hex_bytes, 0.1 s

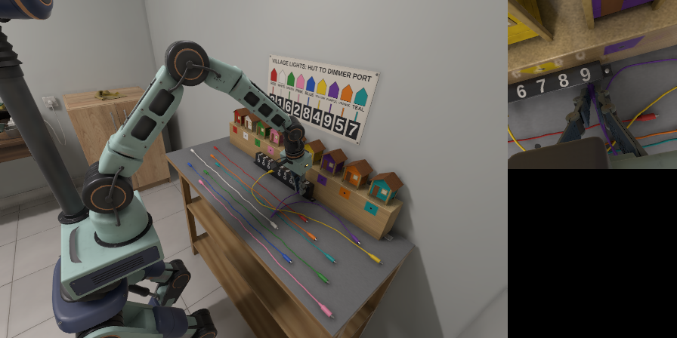R 193 545 733, 25 95 19, 61 0 -79, 11. Base. Camera 598, 1 53 85, 100 -2 0

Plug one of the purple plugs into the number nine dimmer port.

7FF7FB7FB800800800FFF800800800
